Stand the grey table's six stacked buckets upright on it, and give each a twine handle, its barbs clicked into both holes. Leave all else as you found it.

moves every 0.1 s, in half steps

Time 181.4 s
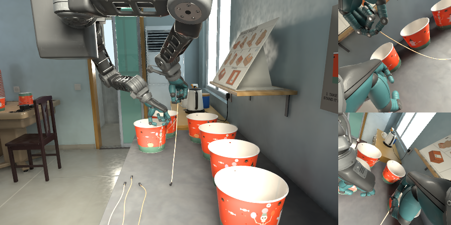C512 R504544498500600499547501588000t518538605i519555607m507545563r490543556e511460395 L484573508500600500400500507012t517472606i517434608m507456574r490460566e410519588

R511482577500494500500e519492567 L510554387500510500500
R510488573501496502500t502517491i504482486r500501500e513498566 L509552388499508498500
R510496568503496501500e509500564 L509554392497506499500
R507506560 L513556402498506501500
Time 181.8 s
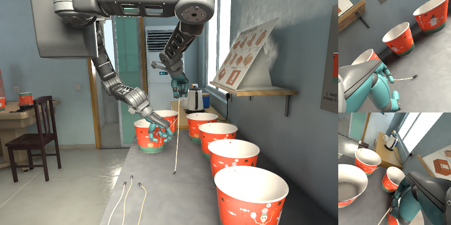C512 R506542514499600499544501590000t518539605i519555607m507545563r490543556e514459410 L486585484500600500401500513012t517472606i517434608m507456574r490460566e418528568

R508514550 L516548431500504500500
R505518540 L514534459
R503518529 L507518486
R502512518 L502506496
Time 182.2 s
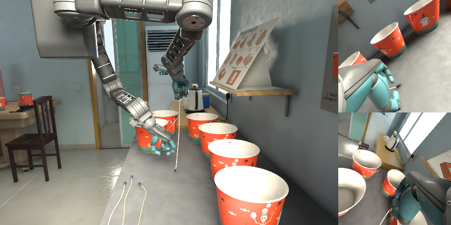C512 R508545523499600500544501590000t518539605i519555607m507545563r490543556e515462418 L489593473500600500401500515012t517472606i517434608m507456574r490460566e421531557

R502506506
hold
hold
hold
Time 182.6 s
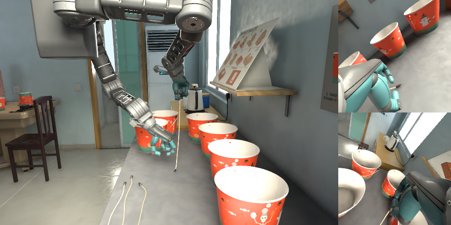C512 R508546524500600500544500590000t518539605i519555607m507545563r490543556e514463419 L489593473500600500401500515012t517472606i517434608m507456574r490460566e421531557

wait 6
Rt502516491i504482485
Lt501496500i501504500
L508512502500498500500t501496498i501504498r500500499
L517528503500494500500t500497500i500503500r500501500
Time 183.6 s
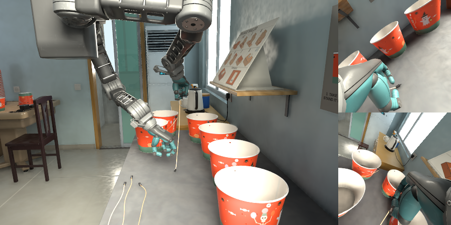C512 R508546524500600500544500590000t518539605i519555607m507545563r490543556e514463419 L490595474500600500401500514007t518469606i518437607m507456574r490460566e421531557

L528548505500490500500t500496498i500505498m500500499r500500499e513500479
L535562505500488500500t500500501i500501501m499500500r500500501
L540562509499490498500t501497499i501504499r500500499
L534554511499494498500t500501501i500499501m500500501r500500501
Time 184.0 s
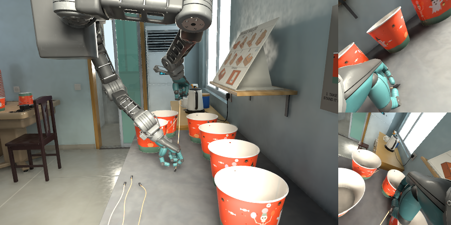C512 R508546524500600500544500590000t518539605i519555607m507545563r490543556e514463419 L497607475500600500400500506003t518466605i519440607m506456574r490460565e424531551

L525538512
L517524510i499498501
L509514506
L505510504
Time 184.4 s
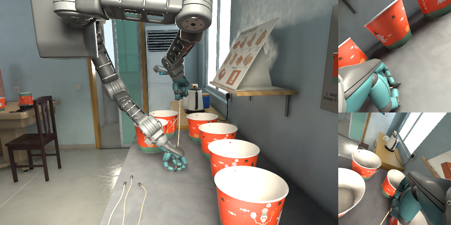C512 R508546524500600500544500590000t518539605i519555607m507545563r490543556e514463419 L501612477500600500400500506005t518468606i518439607m506456574r490460566e426531548

hold
hold
Li500498501
Ri505481484
Lt500496501i500503502
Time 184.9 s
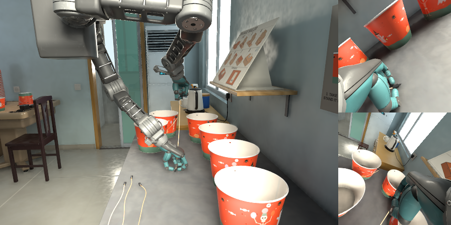C512 R508546524500600500544500590000t518539605i519555607m507545563r490543556e514463419 L501612477501600500400501506005t518468606i518439607m506456574r490460566e426531548

Li500504501
Lt500496500i500504501
Lt500497500i501505500
Li501505500
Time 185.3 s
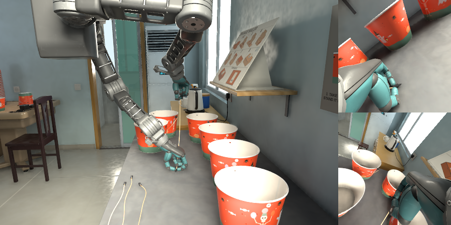C512 R508546524500600500544500590000t518539605i519555607m507545563r490543556e514463419 L502612477501600500400501506000t518464607i519443608m506456574r490460566e426531548

Lt501496497i501506497m500500499r500500499
Lt501488492i502512492m500500497r500500497
Lt503482486i504517486
Lt502483488i503517488m500500497r500500497
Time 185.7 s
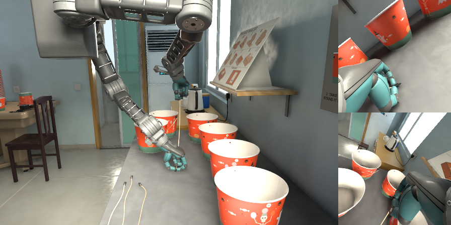C512 R508546524500600500544500590000t518539605i519555607m507545563r490543556e514463419 L501612477501600500400501506000t518462604i520445607m507456571r490460564e426531548

Lt502482489i503519488m500500497r500500497
Lm500500497
Lm500500497r500500497
Rt502515492 L498502504i504518487m500500497
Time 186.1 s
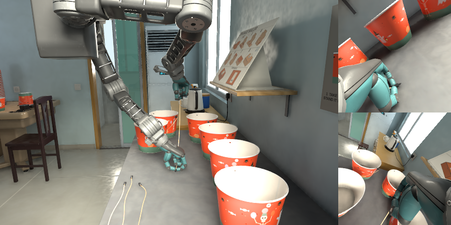C512 R508546524500600500544500590000t518539605i519555607m507545563r490543556e514463419 L501612477501600500400501506000t518462605i519445607m507456568r490460560e426531548

Lm500500497r500499497
L498498501
L498490501m500500497r500499498
L498482501
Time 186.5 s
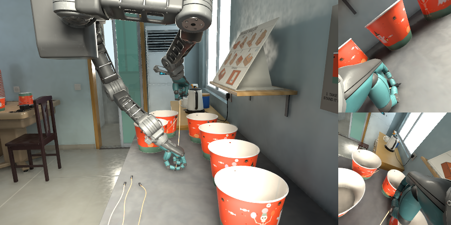C512 R508546524500600500544500590000t518538605i519555607m507545563r490543556e514463419 L501611477500600500400500506000t518462605i519445607m507456565r490459558e426531549

L492468503m500499498r500499498
L486452507500498500500e494496531
L475428524500496500500e486494551
L469408543501492497500e472494565
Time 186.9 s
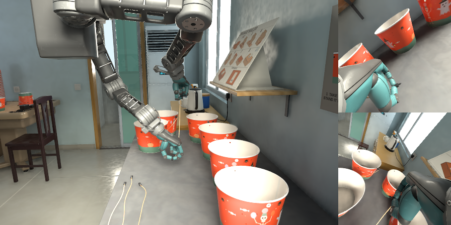C512 R508546524500600500544500590000t518538605i519555607m507545563r490543556e514463419 L497598481501600500400501503000t518462605i519445607m507455563r490458556e424530556

L468406567501486494500e462492572
L472414587503480493500e456486574
L476424603503474491500e453480573
R502502503 L479434611503472491500e450476572
